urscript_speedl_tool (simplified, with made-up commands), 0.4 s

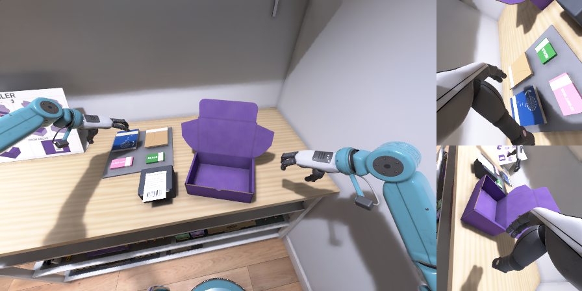R 246 424 293, 1 96 27, -84 -14 52, 60, tips 15 9 125, 21 84 126, 4 84 126. L -450 453 497, -21 93 31, -82 1 -57, 96, tips 15 22 117, 21 -116 119, 4 -116 120. Base. Head 0 46. Camera 1397, 0 72 70, 100 0 0

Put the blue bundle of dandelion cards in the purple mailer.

right: speedl(in_tool([0.000, 0.000, 0.000, 0.00, 0.00, 0.00]), a=5)
right: rq_move(96)
right: set_thumb([0.000, 0.000, 0.000])
right: set_index([0.000, 0.000, 0.000])
right: set_middle([0.000, 0.000, 0.000])
left: speedl(in_tool([0.000, 0.000, 0.000, 0.00, 0.00, 0.00]), a=5)
left: rq_move(0)
left: set_thumb([0.000, 0.000, 0.000])
left: set_index([0.000, 0.000, 0.000])
left: set_middle([0.000, 0.000, 0.000])
set_base([-0.011, 0.051, -0.070])
set_head([0.00, 0.00])
